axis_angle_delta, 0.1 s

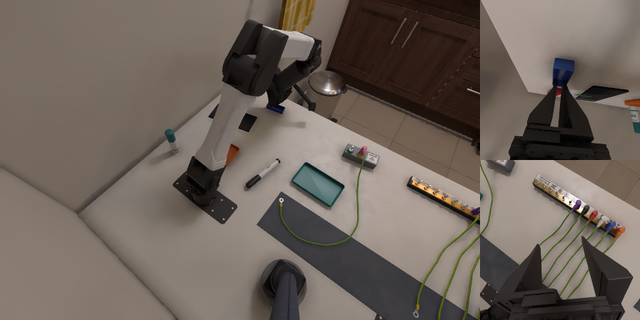R 353 -345 120, 38 39 -84, 70 -71 -1, 75. L 474 339 21, -6 58 -81, -100 -9 1, 10. Camera -105 43 632, 43 33 -84, 61 -79 0

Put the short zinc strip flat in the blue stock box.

left position: 0.1 0.0 1.6; rotation: 0.14 0.67 0.73 0.3; gripper: 1.1
